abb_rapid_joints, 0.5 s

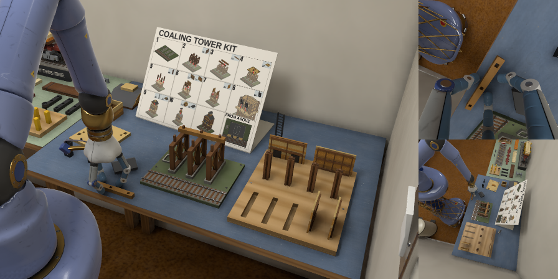R joints -21 51 -3 112 10 17 8, 453 131 2, 0 1 -100, 100 2 0, 38, tips 0 -27 147, 23 14 147, -23 13 146. Torso joints 573. Base. Camera -233 -472 733, 76 34 -56, 42 -91 1
MoveAbsJ [-20.8,50.8,-3.2,112.1,10.0,17.4,8.3], vmax, fine, tool0;
g_MoveTo 38.0;
Set_thumb [0.0,-26.9,146.7];
Set_index [23.4,13.8,146.5];
Set_middle [-23.5,13.5,146.4];
Set_torso [572.8];
Set_base [0.0,0.0,0.0];

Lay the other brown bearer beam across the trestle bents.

MoveAbsJ [-20.6,51.2,-3.0,112.0,10.0,16.9,8.2], vmax, fine, tool0;
g_MoveTo 28.7;
Set_thumb [0.0,-21.9,146.7];
Set_index [19.3,10.8,146.5];
Set_middle [-19.5,11.5,146.4];
Set_base [0.0,-0.1,0.0];
